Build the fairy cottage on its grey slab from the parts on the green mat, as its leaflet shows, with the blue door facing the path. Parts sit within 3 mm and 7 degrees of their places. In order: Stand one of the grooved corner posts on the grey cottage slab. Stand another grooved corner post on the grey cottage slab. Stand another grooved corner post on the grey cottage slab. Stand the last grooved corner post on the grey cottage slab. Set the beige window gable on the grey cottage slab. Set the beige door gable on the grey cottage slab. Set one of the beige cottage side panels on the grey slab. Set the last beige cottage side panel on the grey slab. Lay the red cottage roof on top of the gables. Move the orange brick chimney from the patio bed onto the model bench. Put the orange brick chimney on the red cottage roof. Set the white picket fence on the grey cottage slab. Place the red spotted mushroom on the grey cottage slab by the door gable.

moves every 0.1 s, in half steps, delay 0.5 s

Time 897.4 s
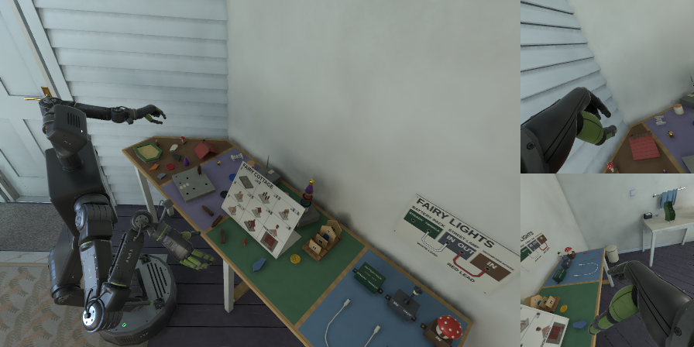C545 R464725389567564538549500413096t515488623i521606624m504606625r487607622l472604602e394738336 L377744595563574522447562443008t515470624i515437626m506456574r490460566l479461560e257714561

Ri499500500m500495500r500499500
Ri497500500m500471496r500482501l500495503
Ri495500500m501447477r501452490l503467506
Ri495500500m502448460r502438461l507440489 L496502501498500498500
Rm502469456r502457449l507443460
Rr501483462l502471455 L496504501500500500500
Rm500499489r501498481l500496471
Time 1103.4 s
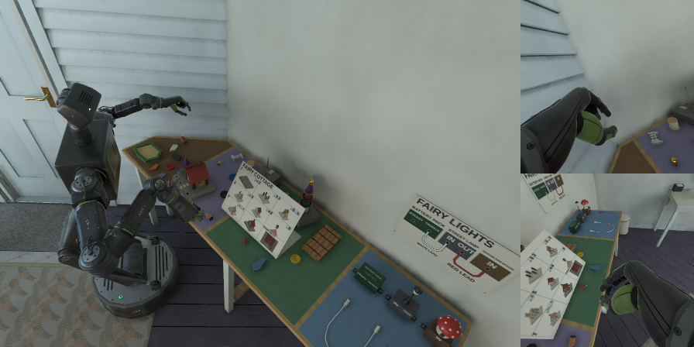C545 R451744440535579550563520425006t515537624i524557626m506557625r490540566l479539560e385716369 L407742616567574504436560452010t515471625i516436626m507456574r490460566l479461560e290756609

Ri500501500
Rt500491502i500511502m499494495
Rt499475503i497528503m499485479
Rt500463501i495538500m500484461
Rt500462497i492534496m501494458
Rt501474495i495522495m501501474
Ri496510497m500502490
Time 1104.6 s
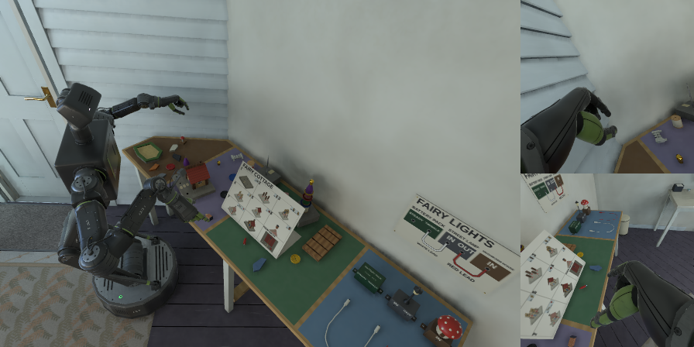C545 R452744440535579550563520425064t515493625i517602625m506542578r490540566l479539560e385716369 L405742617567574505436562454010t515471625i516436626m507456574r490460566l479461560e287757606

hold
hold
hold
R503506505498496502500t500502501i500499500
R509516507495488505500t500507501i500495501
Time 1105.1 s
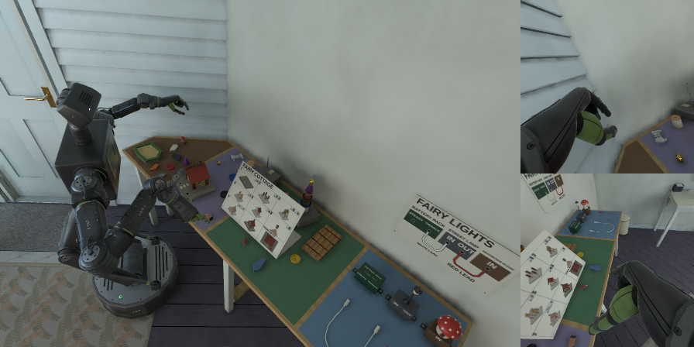C545 R452744440535579550563520425071t515488623i515604624m506543574r490540566l479539560e385716369 L405742617567574505436562454010t515471625i516436626m507456574r490460566l479461560e287757606

R516528512493478509500t500505501i500499500
R524538518490470513500t500509502i500497501m500500499r500500499l500500499
R529548520488462516500t500504501i500501499m500500501r500500501l501500500
R531556525487456518500t500509500i500494499m500500501r500500501
R527560526491452517500l500500501
R523560526494450515500i500495498
R516560527496450514500t500505499i500493499
R512562528498450512500t500510500i500489500
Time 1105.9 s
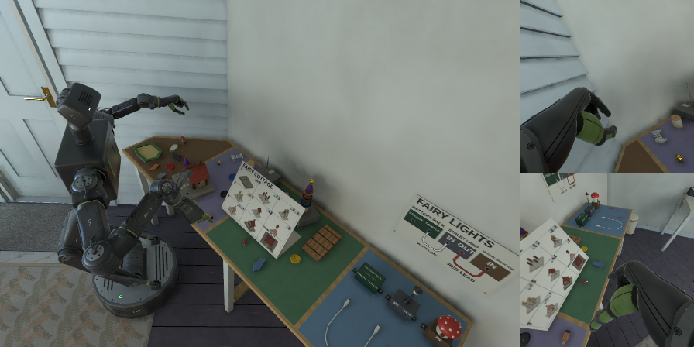C545 R455750442522584550572521434061t515494624i515597626m506543574r490540566l479539559e388717370 L405742617567574505436562454010t515471625i516436626m507456574r490460566l479461560e287757606

R508562529503448510500t500511500i500487500
R503562533505448507500t500510500i500488500e529514524
R497562534510448503500t500509500i500495500e529518526
R495560536514448502500t500499500i500498500m500500499
R490562539516450500500t500505499i500492499m500500498r500500498l500500498
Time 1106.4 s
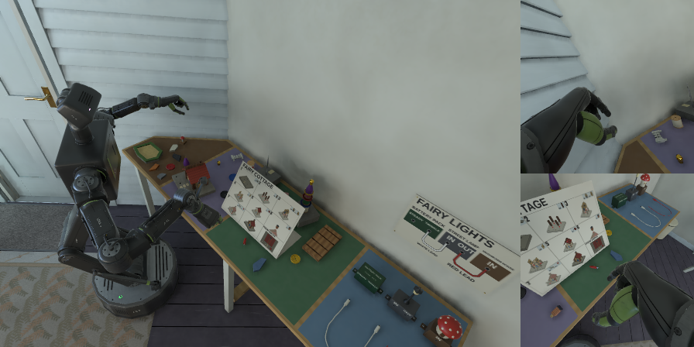C545 R461766449487588545590530468047t515504625i515588625m506543575r490540566l478539560e396720376 L405742617567574506436562454010t515471625i516436626m507456574r490460566l479461560e287757606

R490564543520452499500t500503500i500498500m500500499r500500499l501500500
R487564547525454496500t500507499i500495499l501500499
R487566551527458492500t500514497i501489497m500500498r500500498l500500498
R484568556530462486500t499500500i500502500m500500501r500500501l500500501
R485568560531466484500l500500501
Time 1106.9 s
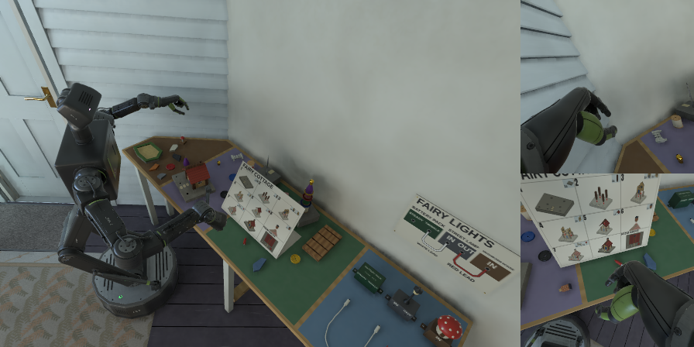C545 R462782457460584538592537516026t515518625i515574625m506543575r490540566l478539560e402726382 L405742617567574506436562454010t515471625i516436626m507456574r490460566l479461560e287757606

R487562559529474484500i499508502
R488554553526480486500
R490542539520488487500
R492528527513494492500
R496512514507496495500t501500500
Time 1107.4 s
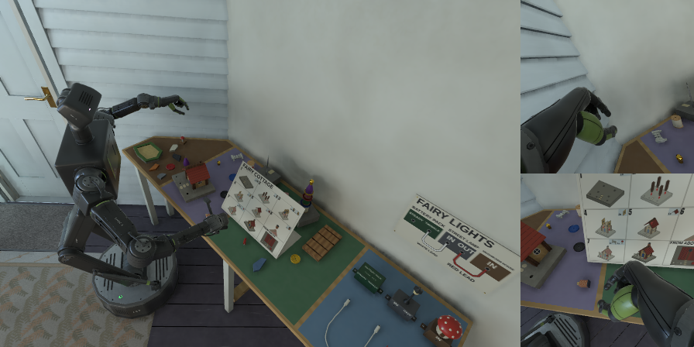C545 R459799469449577537577523559011t515528623i516564624m506543572r490540564l479539558e407739391 L405742617567574506436561454010t515471625i516436626m507456574r490460566l479461560e287757606

hold
hold
hold
hold
hold
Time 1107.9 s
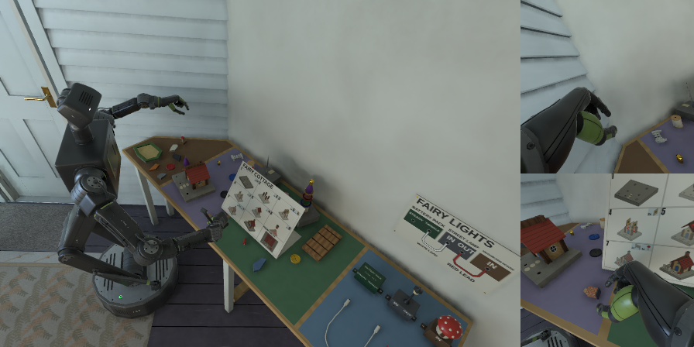C545 R457812482450574545568501573022t514521624i515572626m506543574r490540566l479539560e407754400 L405742617567574505436561454010t515471625i516436626m507456574r490460566l479461560e287757606

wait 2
R495500503
hold
R493500503
hold
R496500501
hold
R497500504
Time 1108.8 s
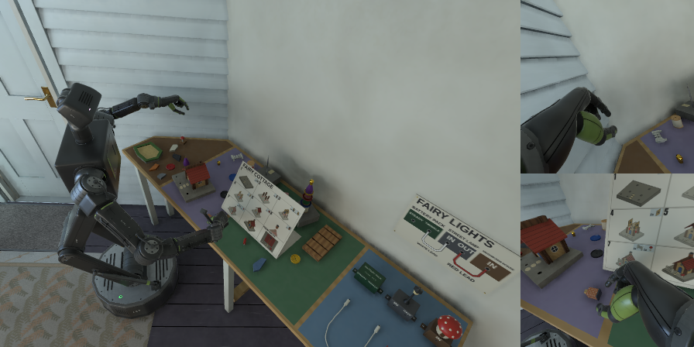C545 R457813482451574545567500574022t515521624i515572626m506543574r490540566l479539560e407755400 L405742617567574506436562454010t515471625i516436626m507456574r490460566l479461560e287757606

R492502511
R487504518498502500500
R480514527e506504513
R477522533e507508519
R480528529
R485530518
R488526510
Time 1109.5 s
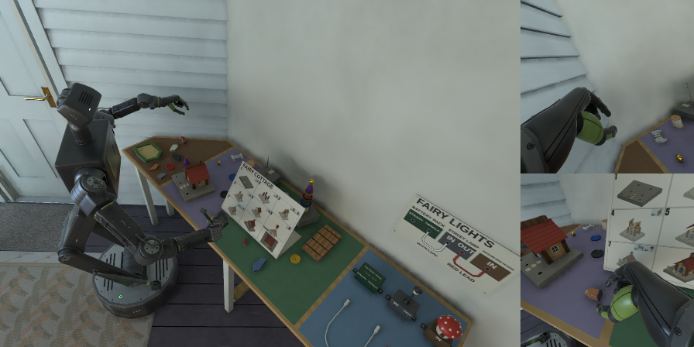C545 R456813483451574545567499574022t515521624i515572626m506543574r490540566l479539560e407755400 L405742617567574506436562454010t515471625i516436626m507456574r490460566l479461560e287757606

R493514507
R495506503
hold
hold
Rt500505500i500494500
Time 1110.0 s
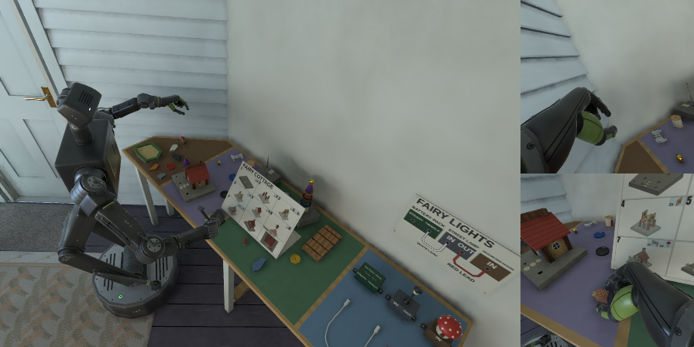C545 R452819490451575545568500574022t515521624i515572626m506543574r490540566l479539560e407757403 L405742617567574505436562454010t515471625i516436626m507456574r490460566l479461560e287757606

hold
Rt500505500i500494500
Rt500504500i500494500
Rt500504500i500494500
Rt499504500i500494500
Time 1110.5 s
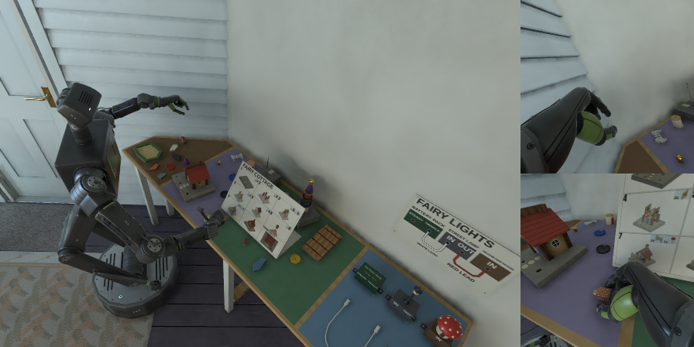C545 R452821490451575545568500574022t515521624i515572626m506543574r490540566l479539560e407758404 L405742617567574505436562454010t515471625i516436626m507456574r490460566l479461560e287757606

Rt500504500i501493500
Rt500501500i500497499
Rt501508498i502490497m500500499r500500498l500500499
Rt502517494i503483493m500500497r500500497l500500497
Rt502522492i503480491l501500497
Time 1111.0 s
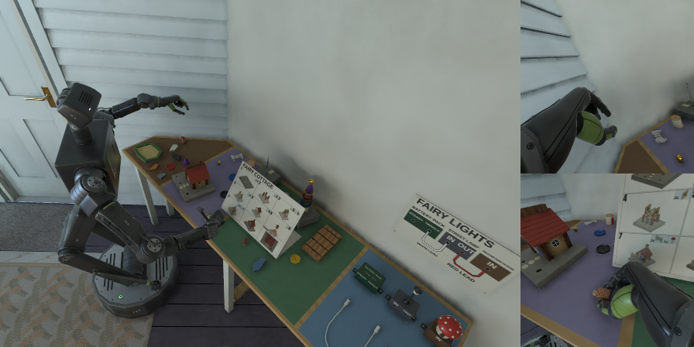C545 R452821490451575545568500574009t515528624i515563626m506543574r490540566l479539560e407758404 L405742617567574505436562454010t515471625i516436626m507456574r490460566l479461560e287757606

Rm500500497r500500497
Rt502522493i504479492m500500497r500500497l501501498
Rm500500497l501500498
Rm500500497r500500497l500500498
Rm500500497l500500498
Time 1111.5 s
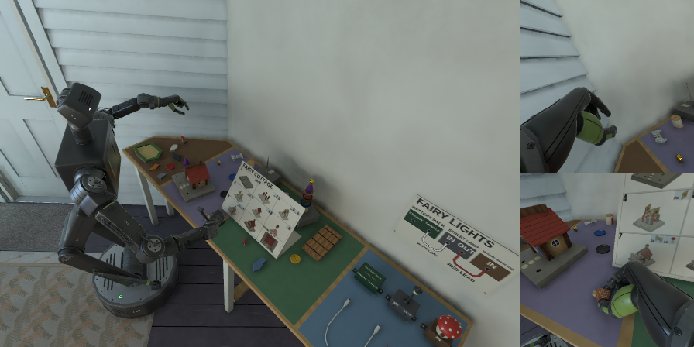C545 R452821490451575545568500574007t515530624i516559625m506543572r490540564l479539558e407758404 L405742617567574505436562454010t515471625i516436626m507456574r490460566l479461560e287757606

R496494501
R498488502500498498500t503521493i502478491m500500497r500501497l500501498
R500476502499492494500
R500464502497486490500
R501448506495478481500t506521493m500501498r499501499l500501499
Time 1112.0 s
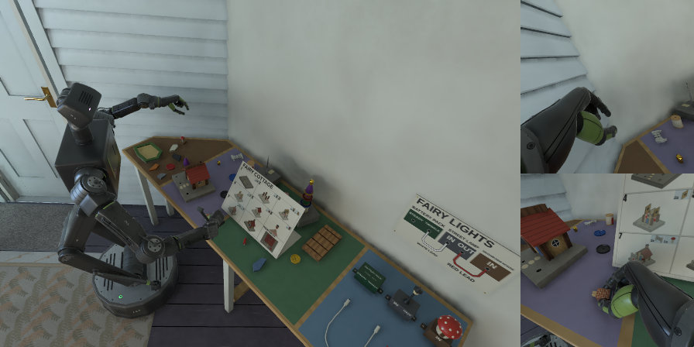C545 R452821490451575545568500574006t515531624i518560626m506544568r490540560l479539554e407758404 L405742617567574505436562454010t515471625i516436626m507456574r490460566l479461560e287757606

R498440514496470473500
R494434525495466467500t508521493i497478490r499501499l500501499
R489434533495462463500
R484434542496462461500t509521493r500501499e528464518
R478436553494462461500t506522492i503480492
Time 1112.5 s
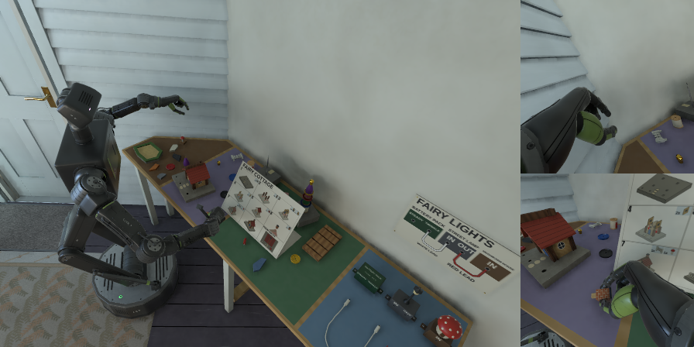C545 R452815490452578541562497578005t513531624i523559626m506544565r490541557l479541552e408756403 L405742617567574505436562454010t515471625i516436626m507456574r490460566l479461560e287757606

R473438563494464461500
R470442568496464459500t499522492r500501500 L495502503
R467446576498466457500
R464450582498468457500t497521493
R461456585498468457500
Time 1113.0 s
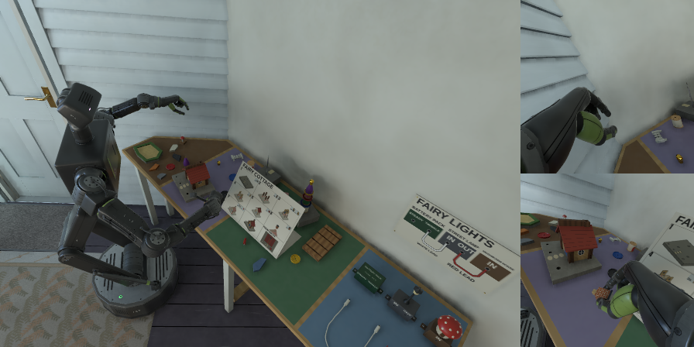C545 R451798498470592524530486594007t520530624i516559625m506545563r490542556l478542551e414747405 L405742617567574506436561454010t515471625i516436626m507456574r490460566l479461560e287757606

R461460589498468455500e525472564
R458464593501470454500e522472570
R458468595501470454500e517476575
R458476597501472454500
R458484593502472456500
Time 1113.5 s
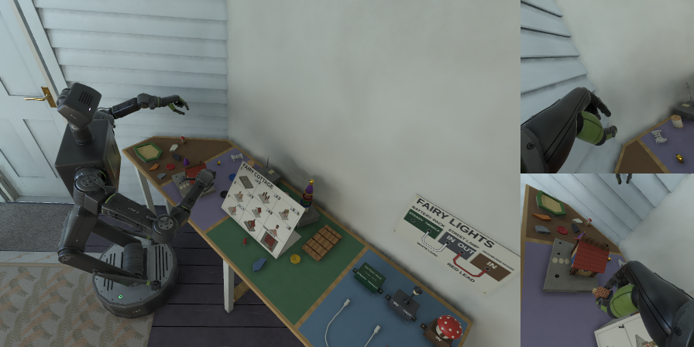C545 R444783517502599516492485599006t520531624i516559626m506545563r490543556l478542551e421739415 L405742617567574506436562454010t515471625i516436626m507456574r490460566l479461560e287757606

R462490583504474460500t498521492i504479491
R468496570503480464500
R477498549502486474500
R485500532502490484500
R492500515
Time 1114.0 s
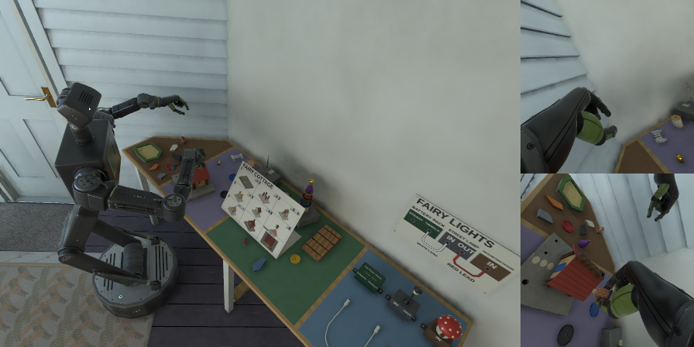C545 R436774542538590521461495592007t519530624i516559626m506545563r490543556l478542551e426732435 L405742617567574506436561454010t515471625i516436626m507456574r490460566l479461560e287757606

hold
R496502501t504521493
hold
hold
hold
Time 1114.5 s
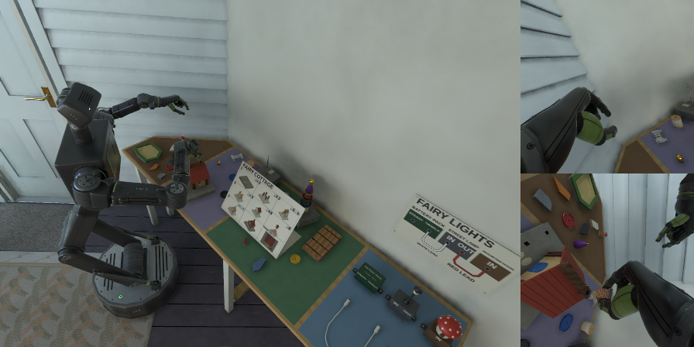C545 R431773557555578530447505585006t515531624i518559626m506545563r490543556l478542551e426731450 L405742617567574505436561454010t515471625i516436626m507456574r490460566l479461560e287757606

hold
hold
hold
R498504502
Rt505521493
hold
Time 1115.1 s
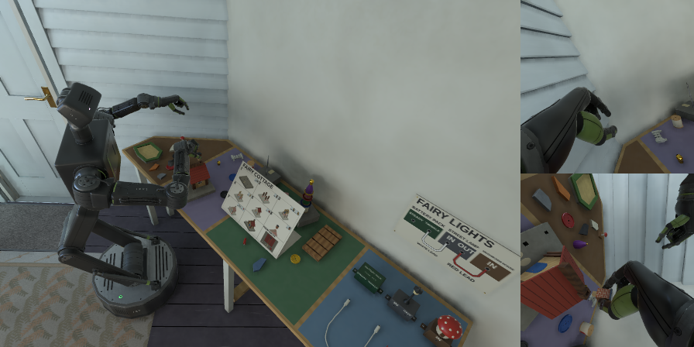C545 R430773557555578530447504585007t515530624i518559626m506545563r490543556l478542551e426732450 L405742617567574505436562454010t515471625i516436626m507456574r490460566l479461560e287757606

hold
R496504499
R498510500504502501500
R500516500508504501500
R502518498508504503500
R502516498508502503500
R500512500506502501500
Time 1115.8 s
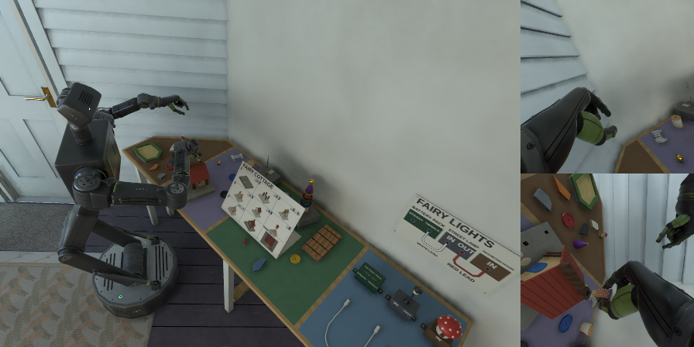C545 R431773557555578530447504585007t517530624i518559626m506545563r490543556l478542551e426732450 L405742617567574505436561454010t515471625i516436626m507456574r490460566l479461560e287757606

hold
hold
hold
hold
hold
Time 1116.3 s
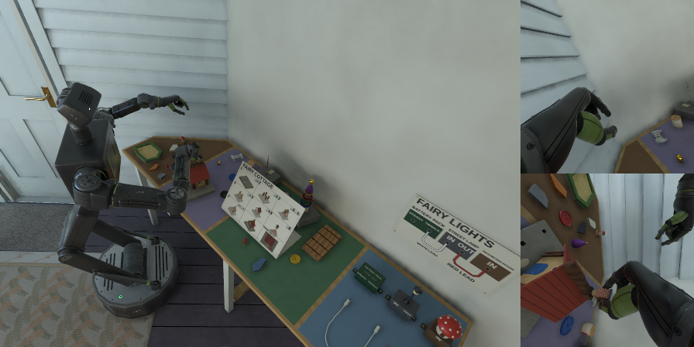C545 R432777556554577534449498586007t518530624i518559626m506545563r490543556l478542551e425736447 L405742617567574505436561454010t515471625i516436626m507456574r490460566l479461560e287757606

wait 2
R497502504496498497500
R497502506493496495500
R499504506493494493500
R499504506
R499506506
R499506506
R497506504
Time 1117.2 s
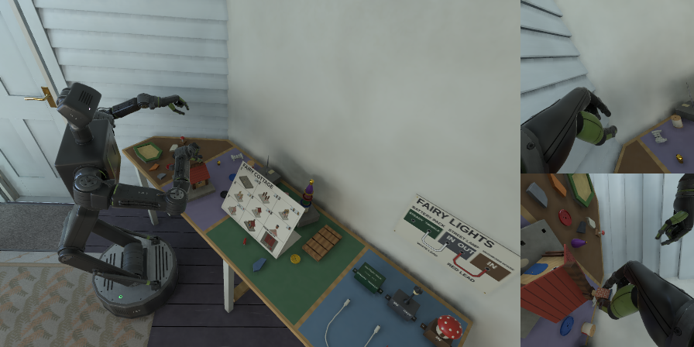C545 R432777557554577534449498586007t518530624i518559626m506545563r490543556l478542551e425737447 L405742617567574505436561454010t515471625i516436626m507456574r490460566l479461560e287757606

R496506501502500498500
R494508497505500497500
R494508497509500493500
R494508497509500491500
R493510495509500493500
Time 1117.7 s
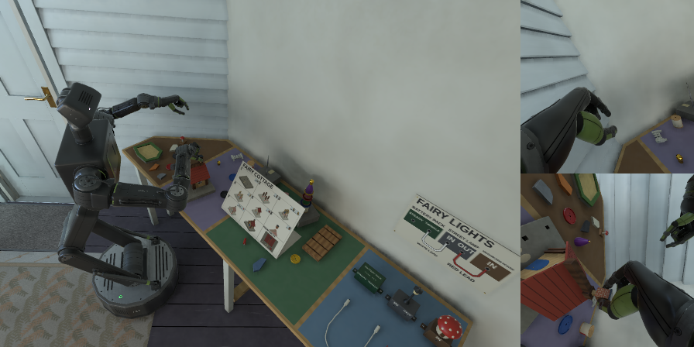C545 R432778558556576533447502585007t518530624i518559626m506545563r490543556l478542551e425735450 L405742617567574505436561454010t515471625i516436626m507456574r490460566l479461560e287757606

R494508497509500495500
R494510499
R496510501502500498500
R498510502
R496502501
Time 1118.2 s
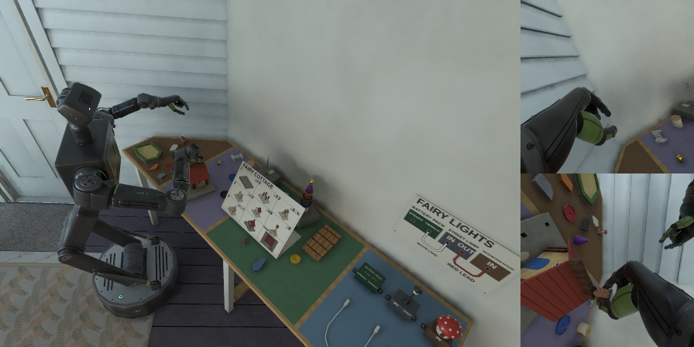C545 R432779557559572537447500585007t518530624i518559626m506545563r490543556l478542551e424739447 L405742617567574505436562454010t515471625i516436626m507456574r490460566l479461560e287757606

R498500502 L495502503
hold
hold
hold
hold
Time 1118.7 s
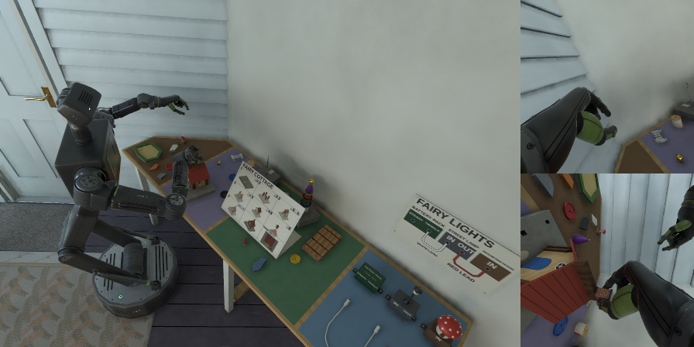C545 R432780557561569540447497585007t517530624i518559626m506545563r490543556l478542551e423743445 L405742617567574505436562454010t515471625i516436626m507456574r490460566l479461560e287757606

Rt502519494i501482493
Rt501508498i500492497
Rt500499500i501501500
Rt500497500i501503500
Rt500496500i501503500
hold
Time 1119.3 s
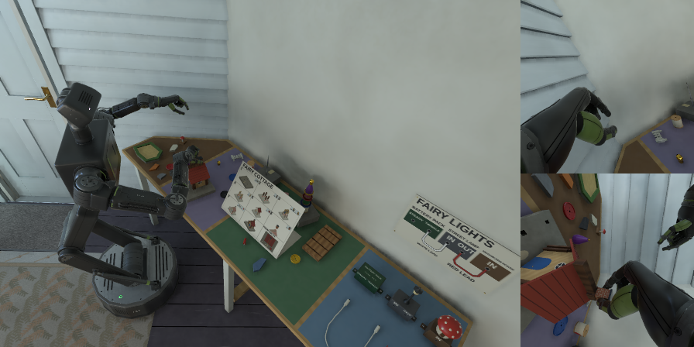C545 R432780557560569540447497585007t518530624i518559626m506545563r490543556l478542551e423743445 L405742617567574505436562454010t515471625i516436626m507456574r490460566l479461560e287757606

Rt500497500i500505500m500500501r500499501l500500501
Rt499499500i499505500m500499505r500498503l500498504
Rt498500500i498504500m500498507r500499503l500499503
Rm500499507r500499506l501498505
Rt499499500i499502500m500500506l501500503
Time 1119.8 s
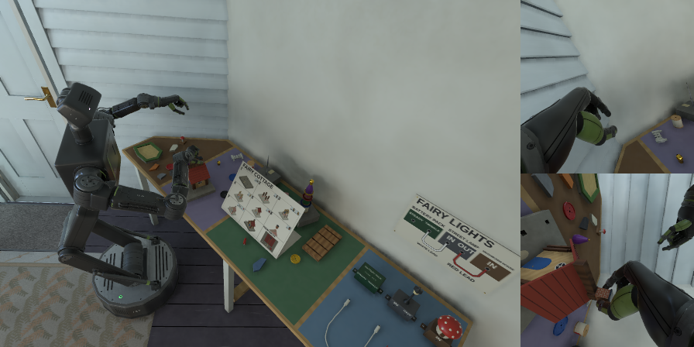C545 R432780557560569540447497585011t517527624i517562626m506545563r490543556l478542551e423743445 L405742617567574505436562454010t515471625i516436626m507456574r490460566l479461560e287757606

Ri499502500m500501504l500500503
Rm500500502r500500502l500500502
R494500499m500500501r500500502
Rm500500501r500500502
R488492496l501500501
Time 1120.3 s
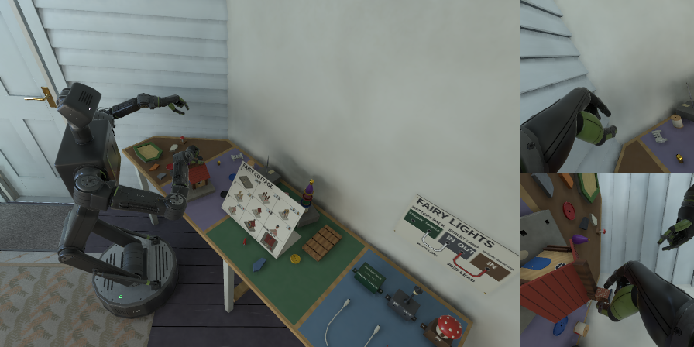C545 R432780557560569540447497585015t516525624i516568626m506543570r490541560l478540555e423743445 L405742617567574505436561454010t515471625i516436626m507456574r490460566l479461560e287757606

R481484491498502500500r500499501
R477466480498506502500
R476450470499510504500t500501500i500498500
R481432461501520508500t500504500i501494499
R487418452501528510500t500502500i500497500
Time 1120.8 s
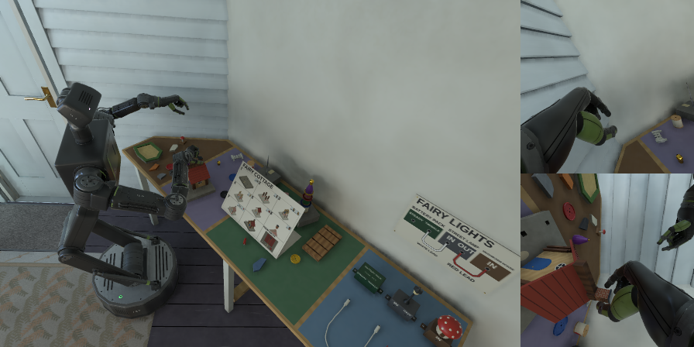C545 R432780557560569540447497585017t515524624i515570626m506543574r490541565l478540558e423743445 L405742617567574505436562454010t515471625i516436626m507456574r490460566l479461560e287757606

R494406445502536514500t500504499i500495499
R501402439504542517500t499501500i499500500
R503400438506546515500t500504499i500496499
R503400436508548515500t500500501i500500501
R504400434512548516500t500503499i500496499e504444474
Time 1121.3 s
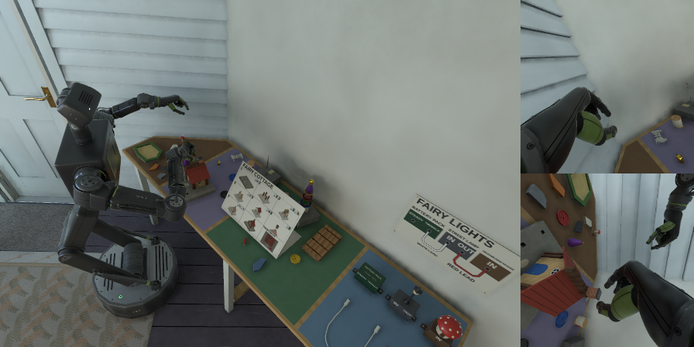C545 R427769550561571535454496589015t516525624i515568626m506543574r490540566l479540559e425740441 L405742617567574505436562454010t515471625i516436626m507456574r490460566l479461560e287757606

R506402432516550514500t500500501i500501500e503442468
R506402432518550513500e502446470
R504406432522548513500
R504408432525548512500
R504414432527546510500
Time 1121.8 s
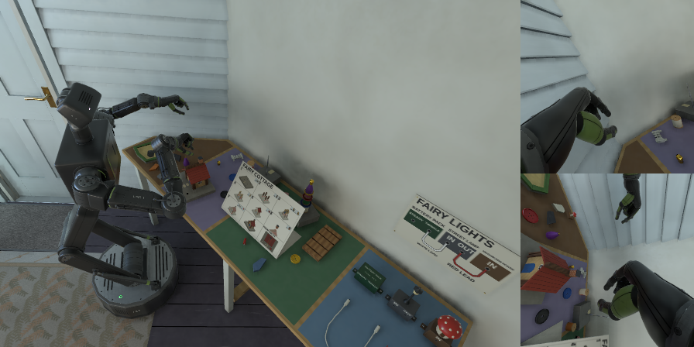C545 R428742532560578515492487599009t515529624i515564625m506543574r490540566l479540559e427729436 L405742617567574505436562454010t515471625i516436626m507456574r490460566l479461560e287757606

R504416430529546508500e486444445
R504418432531544507500e474426426
R504420432536542505500e464426416
R504426432536540505500e459440419
R504430432538540503500e458454425
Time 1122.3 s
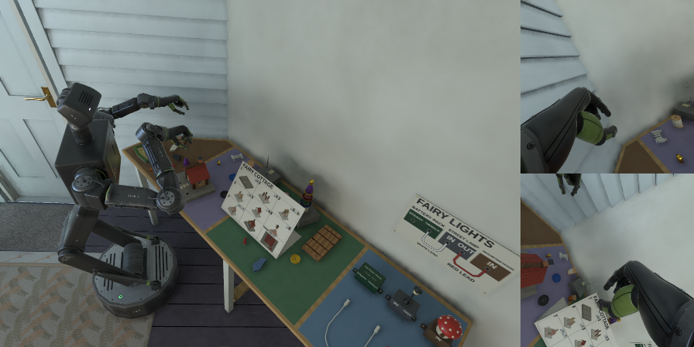C545 R430717513554584506537470588010t515529625i516564625m506543574r490540566l479540559e427714430 L405742617567574505436562454010t515471625i516436626m507456574r490460566l479461560e287757606

R504432434540538502500e454464427
R501436436540536500500e457476433
R499438435540534500500e455482435
R500446441538530500500e462492444
R501456450535526499500e468500453
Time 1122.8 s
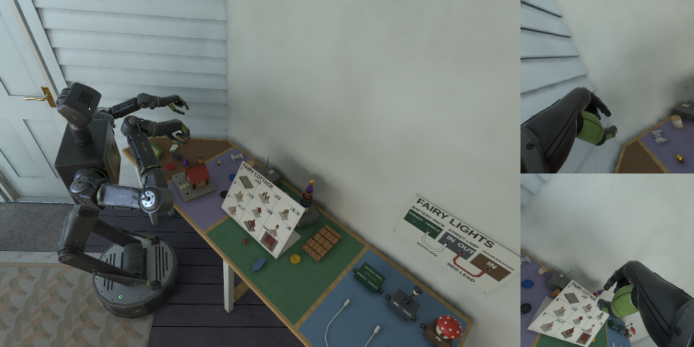C545 R432695494552585511568451554010t515529625i516564625m506543574r490540566l479540559e420696414 L405742617567574505436562454010t515471625i516436626m507456574r490460566l479461560e287757606

R499470465525518498500e473502462
R497480479516512498500e478502471
R497490492508506499500e489506480
hold
hold
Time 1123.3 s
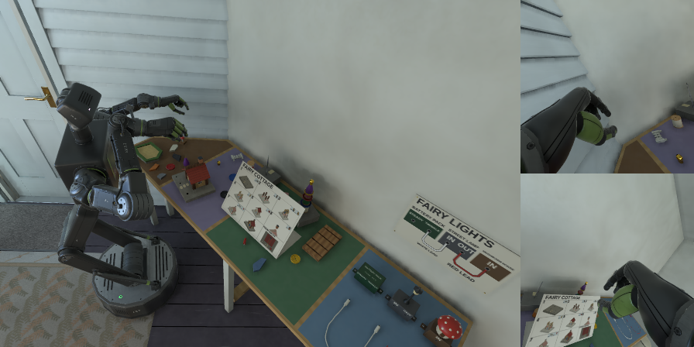C545 R434678477557578525579440508010t515529625i516564625m506543574r490540566l479540559e409687399 L405742617567574505436562454010t515471625i516436626m507456574r490460566l479461560e287757606

hold
hold
hold
R493500503
R493500505
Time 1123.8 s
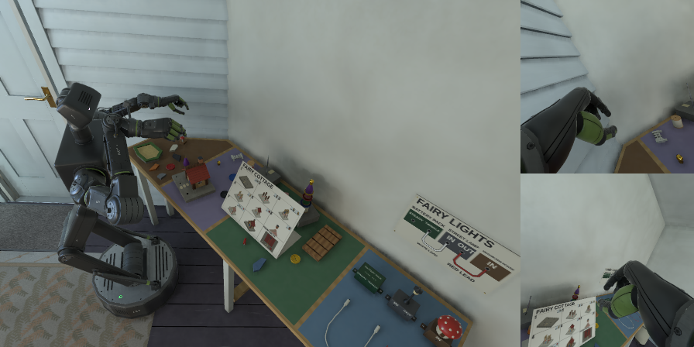C545 R434673471561574530579439491010t515529625i516564625m506543574r490540566l479540559e404685394 L405742617567574505436562454010t515471625i516436626m507456574r490460566l479461560e287757606

hold
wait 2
B500500498
B498502489
B495505475
B492508460
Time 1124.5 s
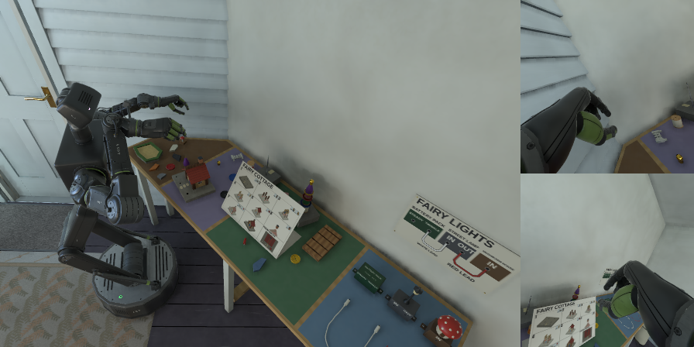C545 R434673471561574530579439492010t515529625i516564625m506543574r490540566l479540559e404685395 L405742617567574505436561454010t515471625i516436626m507456574r490460566l479461560e287757606

B490510447
B488512437
R505504497 B485514430
B485514427
B487513428
B489513431
